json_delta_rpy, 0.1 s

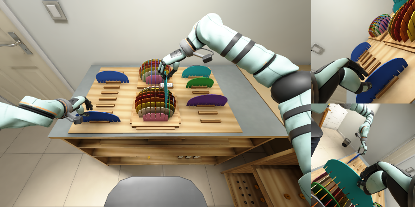R 517 -45 1070, -3 13 -99, -10 99 13, 0, tips 15 37 101, 19 46 103, 4 45 101. L 417 293 963, 12 0 -99, -99 0 -12, 16, tips 13 -24 105, 18 -53 106, 3 -53 105. Base. Head 0 45. Camera 135 1 1370, 62 0 -78, 0 -100 0

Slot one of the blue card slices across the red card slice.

{"right": {"position": {"x": 0.2, "y": 0.2, "z": -1.2}}, "left": {"position": {"x": 0.1, "y": 0.8, "z": -3.5}}}
